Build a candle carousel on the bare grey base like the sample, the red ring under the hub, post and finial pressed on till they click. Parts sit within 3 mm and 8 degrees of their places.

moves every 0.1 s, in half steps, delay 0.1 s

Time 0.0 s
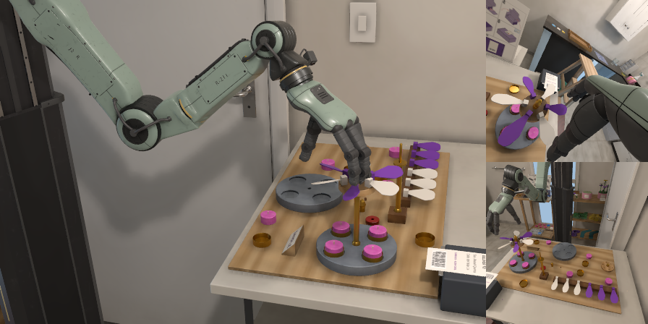C525 R540632529500600500573500432115t519487648i527625649m505626650r484626645e444621567

hold
Rm500498500
Ri497500500m500477498r500488501
Ri495500500m501448482r500451492
Ri493500499m502436455r502430465
Rm502454450r503441438
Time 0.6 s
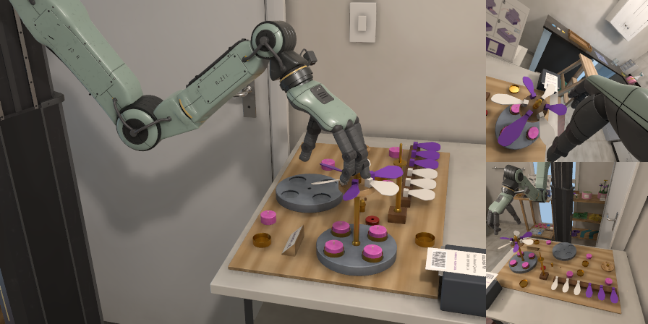C525 R540632529500600500573500432098t519487648i523624649m506584639r483591643e444621567

Rm502481465r503473446
Rr501495471
Rm500499493r500500491
Rm500500494
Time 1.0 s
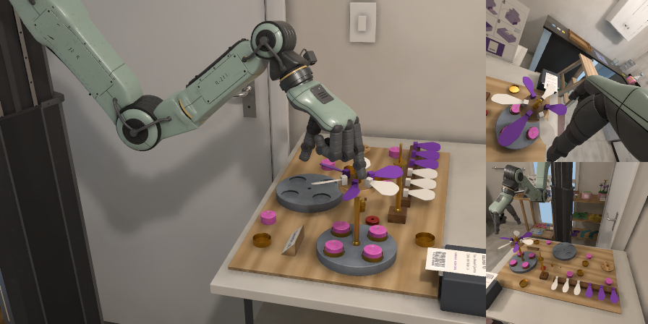C525 R540632529500600500573500432080t520487647i520621650m508553595r486548581e444621567

R500494500m500500496r500500499
R500480500e500482500
R500466500e500464500
R500462500e498458501
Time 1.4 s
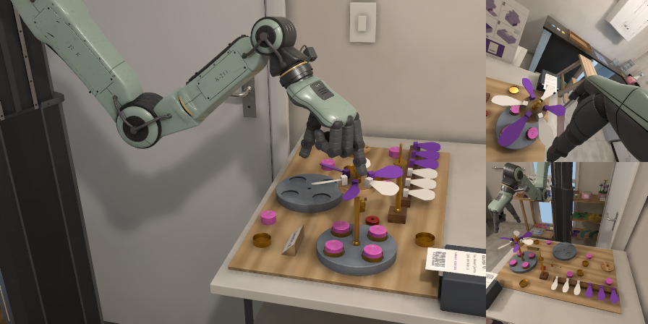C525 R540629529500600500573500432080t520487647i520621650m508553590r486548580e445619566

R498470501e498468501
R500484500e498482501
hold
hold
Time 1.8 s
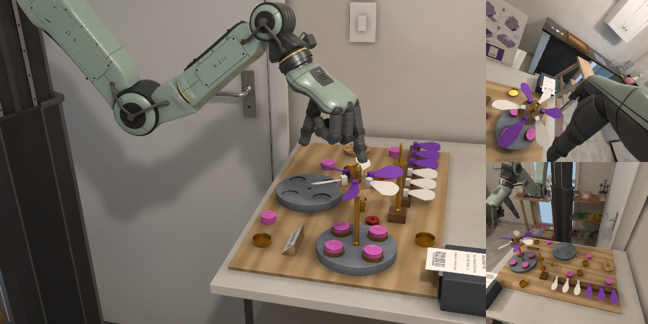C525 R540624529500600500573500432080t520487647i520621650m508553590r486548580e444612567

hold
hold
R486502492500502500500t500503501i500498500
R469506482500504500500t500506501i500495500
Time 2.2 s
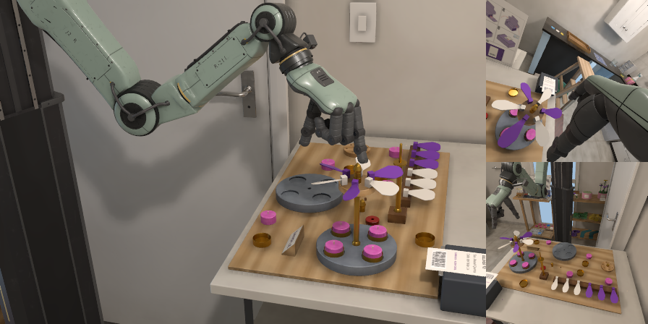C525 R540624529500600500573500432080t520487647i520621650m508553590r486548580e444612567

R450512470500506500500t500509501i500493500
R435514459501510502500t500510500i500495498
R424518453501512502500t500510500
R422518449501512502500t500510500i500496499
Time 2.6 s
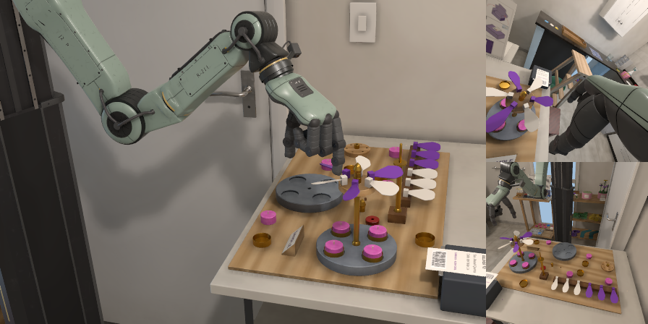C525 R530627523500600500570500428066t520497649i520610651m508553590r486548580e438616565

R420520450501510502500t500510500i500493500
R421520451501510502500t500511500i500490500
R424520453501512502500t500511500i500489500
R429518455501512502500t500511500i500490500
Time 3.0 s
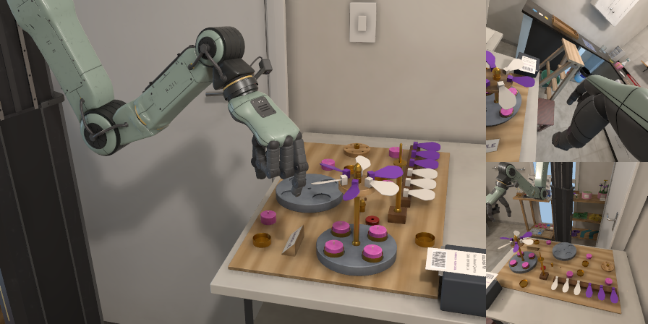C525 R510631510499600501563501422046t520511649i520601650m508553590r486548580e426621564

R446514465501508502500t500508500i500495500
R466508479t500502500i500495500
R486504491498502501500t500498500i499500500
Rt501510499i501488499m500500498r500500499
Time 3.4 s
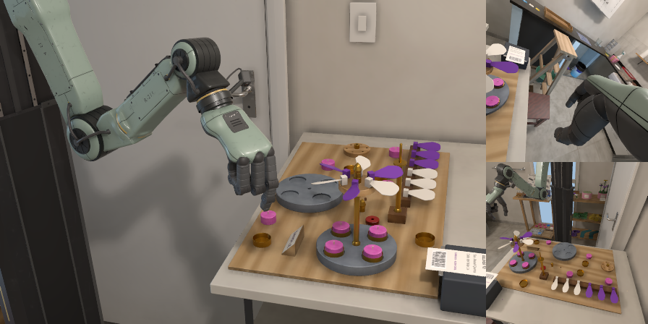C525 R500634504499600502559502419034t520519649i520593650m508553590r486548580e419624564

R500500500t500501500i500499500m500500499r500501500
Rt500505500i500495500
Rt499497500i499504500m500500501r500500501
Ri499503500 B501500503
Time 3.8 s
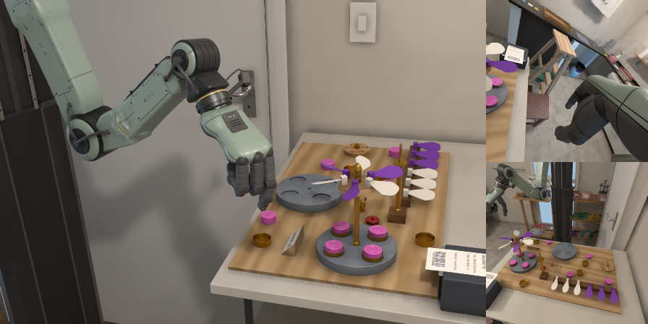C525 R499634504499600501558501419028t520523649i520588650m508553589r486549580e418624564

B502500508
B504500515
B505500521
R503500501 B507500527
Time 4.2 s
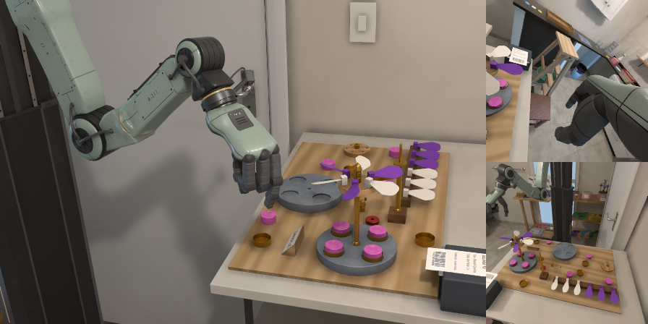C525 R503634507499600501561501421031t519521648i519591650m508553589r486548580e420624564

B508500532
R501500502 B509500538
B510500542
R501500502 B512501547
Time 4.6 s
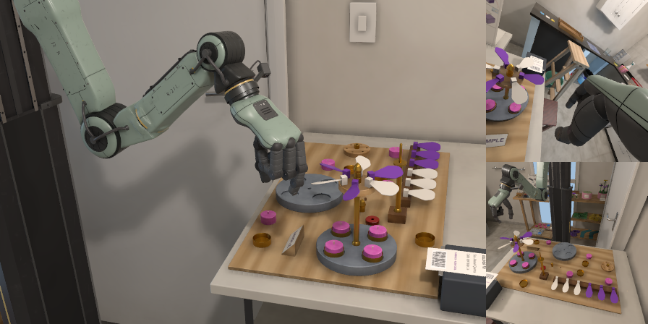C525 R515634519499600501569501427031t519521648i519591650m508553589r486548580e425624567

B513501551
B514501555
B515501558
B515501561
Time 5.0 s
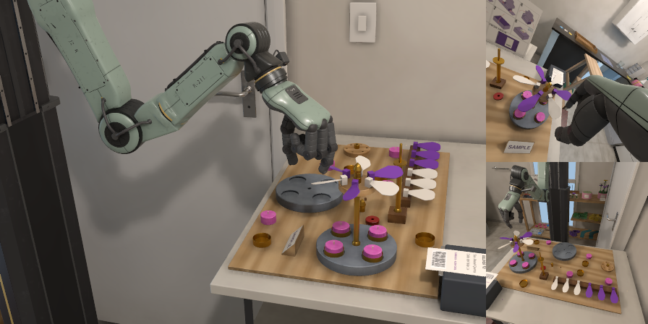C525 R530634539499600501579501439031t519521648i519591650m508553589r486548580e434624571

R501500502 B516501563
B517501566
B517501567
B517501568
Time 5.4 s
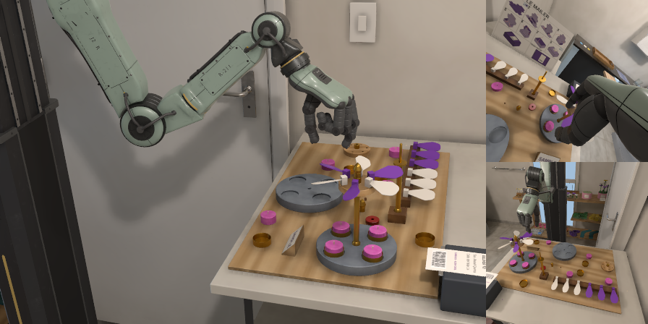C525 R544634566499600500590501456031t519521648i519591650m508553589r486548580e443624579

B517501568
B517501569
B517501568
B517501567
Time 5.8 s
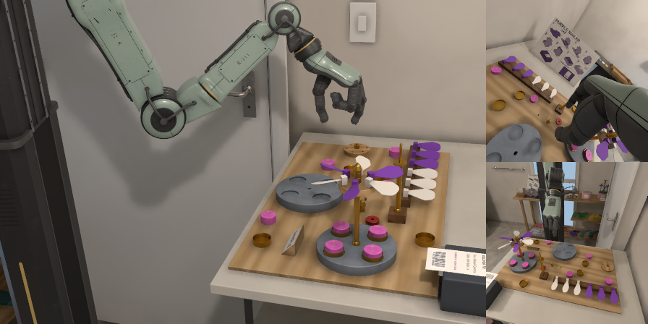C525 R553634598499600500597501476031t519521648i519591650m508553589r486548580e451624589

B516501565
B516501562
B515501559
B514501556
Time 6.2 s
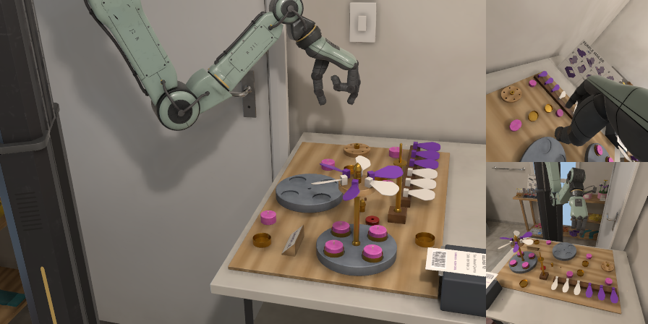C525 R555634629499600500600501496031t519521648i519591650m508553589r486548580e457624601

B513501554
B513501549
B512501544
B510501539
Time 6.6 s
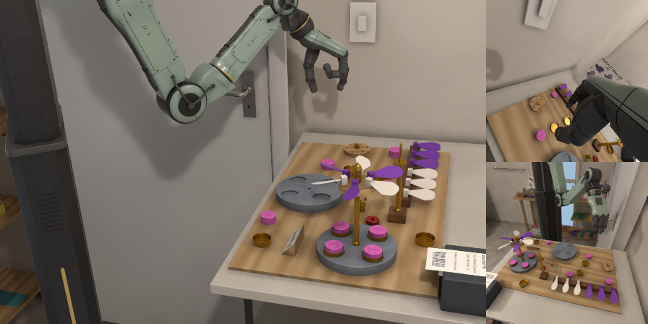C525 R552634651499600500599501510031t519521648i519591650m508553589r486548580e460624611

R501500497 B508501535
B507501529
B506501523
B505501518
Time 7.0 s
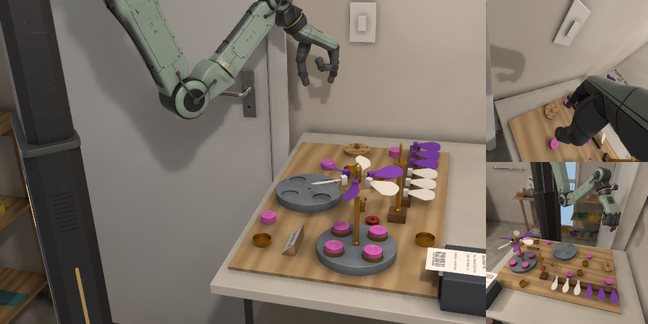C525 R548634668499600499598501521031t519521648i519591650m508553589r486548580e461624617

R501500497 B503501512
B501501506
R499498498
hold
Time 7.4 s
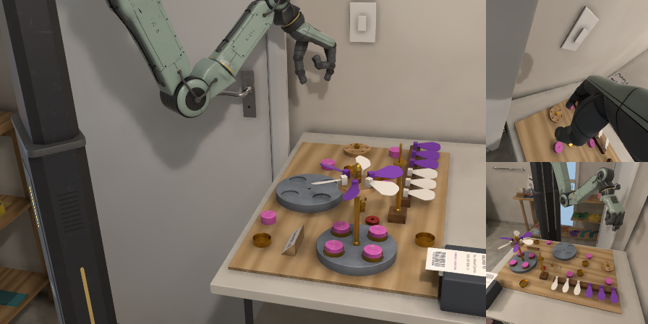C525 R547634673499600499597501525031t519521648i519591650m508553589r486548580e461624620

hold
hold
R502502499
R506512489
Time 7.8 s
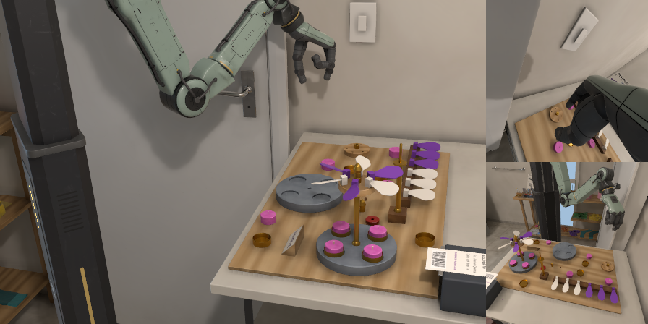C525 R547634673499600500597501525031t519521648i519591650m508553589r486548580e461624620

R512528476
R521548460
R529564448
R532574440500498500500
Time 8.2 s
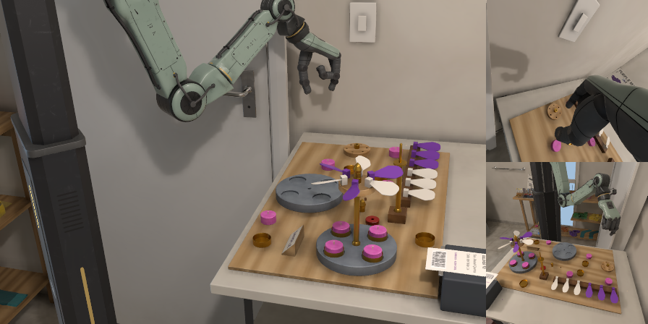C525 R550642667498600499597502525031t519521648i519591650m508553589r486548580e459625616

R534576438
R534576438
R534576438
R534578438
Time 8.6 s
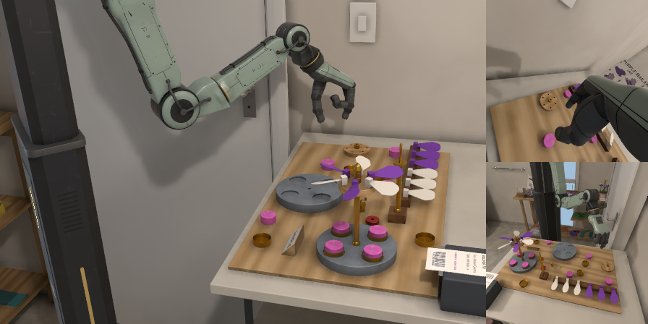C525 R558659653498600499597502526031t519521648i519591650m508553589r486548580e456627609

R534576438499498498500
R531570443
R527562449
R519542465
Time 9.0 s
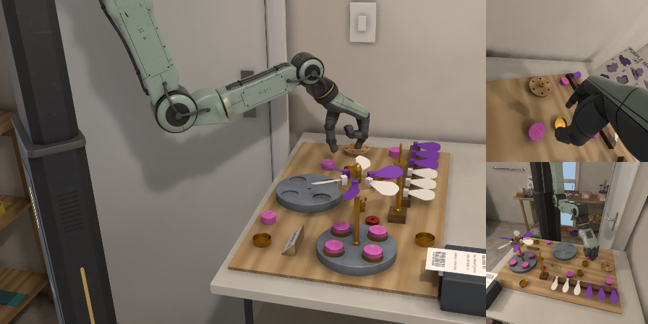C525 R565675640498600499596502527031t519521648i519591650m508553589r486548580e455627606

R512522480
hold
R502502499500500500500
hold
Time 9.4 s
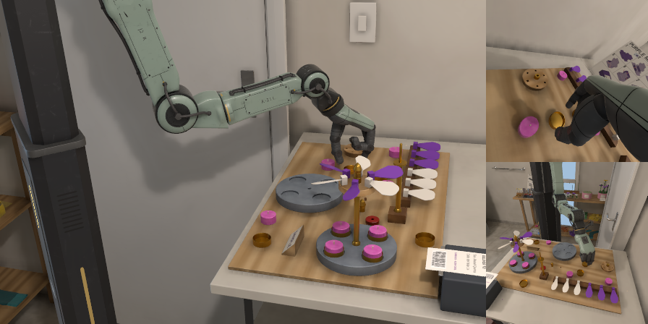C525 R567679636498600499596502527031t519521648i519591650m508553589r486548580e456627604

hold
hold
R497510503
R497520503
R499528503
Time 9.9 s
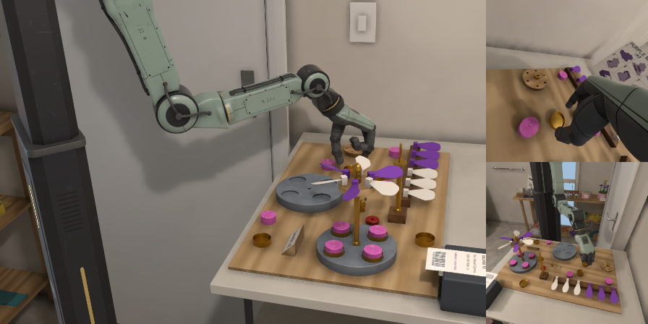C525 R567680637498600499596502527031t519521648i519591650m508553589r486548580e456627604

R501530502
R498528501
R498522501
R500512500
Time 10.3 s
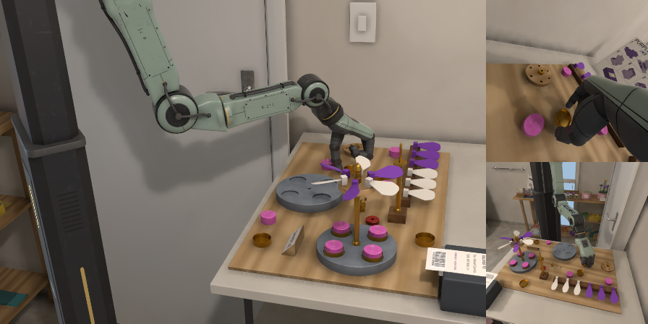C525 R567687637498600499596502527031t519521648i519591650m508553589r486548580e456627605

R499506498
hold
hold
R500502500t500504500i500498500
R497498499t500505500i500496500
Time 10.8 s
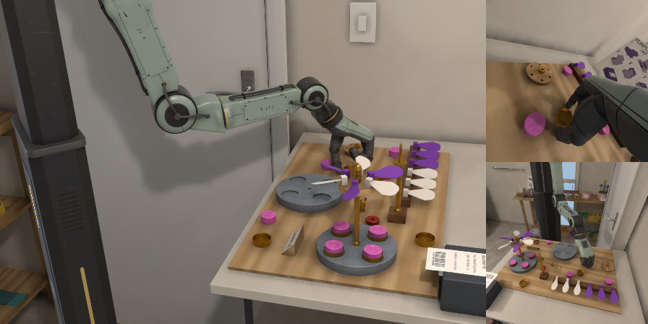C525 R567688637499600500596501527031t519521648i519590649m508553589r486548580e456627604

Rt500505500
R500498500t500504500i500496500
Rt500504500i500497500
Ri500496500
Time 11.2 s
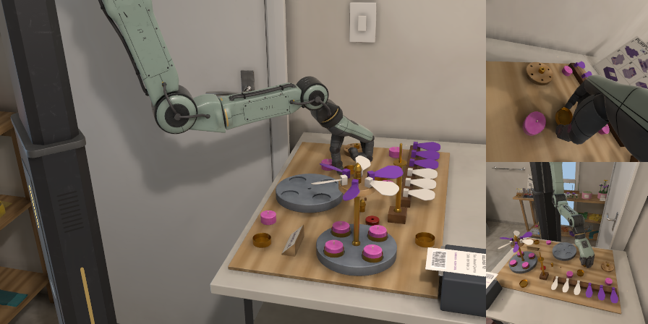C525 R566687637498600499596502527025t519526648i520587650m508552589r486548580e456627604

Rt500499500i500500501
Rt500503499i500496499m500500499r500500498
R500496500t501507499i501492499m500500496r500500496
R499484496499502498500t501510498i501491498
R491470488497504499500m500500496r500500496
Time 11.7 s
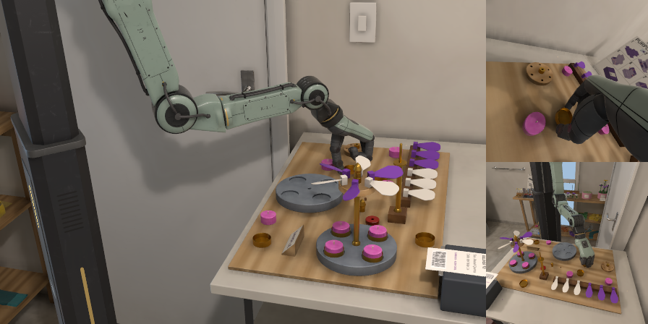C525 R566687637498600499596502527022t520528648i520585650m508553588r487548578e456627605

R474464465493506498500t500510498i501491498m500500496r500500497
R456466438491510499500m500500496r500500497
R444470423491510499500m500500496r500501497
R444472421489510498500
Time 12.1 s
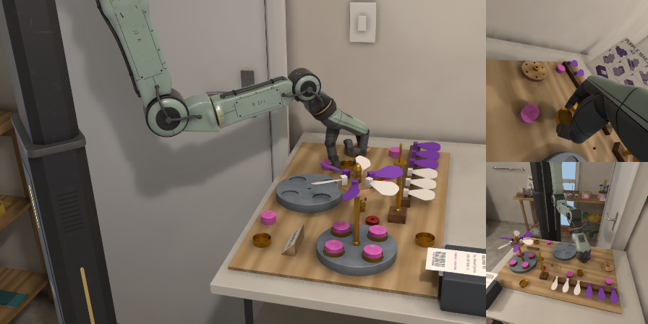C525 R561680629500600495598501522021t519529648i520585650m508553582r487549574e449629602

R448476426489510498500m500500496r500501497
R453484435491510499500
R468500457492508501500t501510498m500501497r500501497
R486512482494506502500
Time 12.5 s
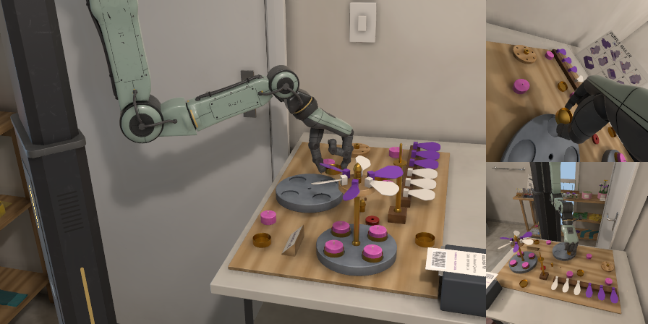C525 R550675613501599489599501514021t519529648i520585650m508553578r486550570e436630599

R498512494496502501500
Rm500501499r500501498
hold
hold
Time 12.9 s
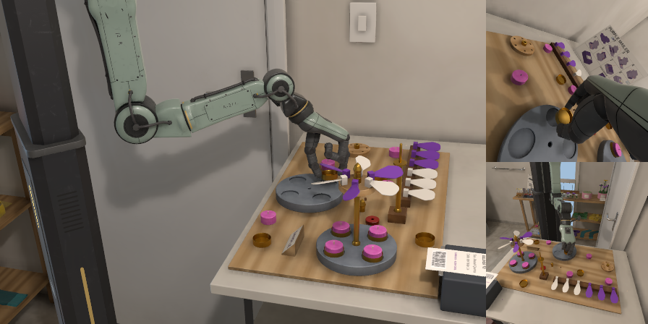C525 R548676610500599486599502512021t519529648i520585650m508554576r486551568e434630599

hold
R499508509
R498516518
R498520516
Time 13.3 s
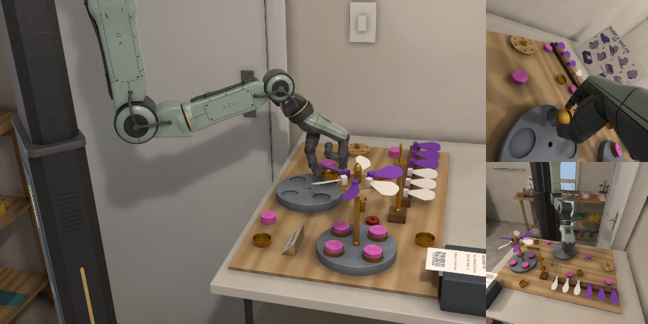C525 R548677611500599486599502512021t519529648i520585650m508554576r486551567e434630599

R498520507
R498514505
R498504507
R500500504
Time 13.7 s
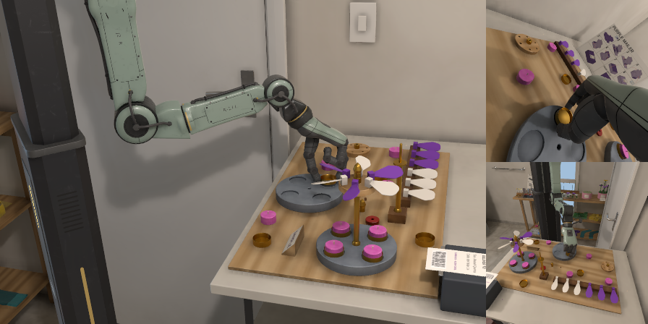C525 R547681613500599486599502512021t519529648i520585650m508554576r486551567e434630599

hold
hold
R501500502t501505499i501495499
R499500503t501500500i500499500
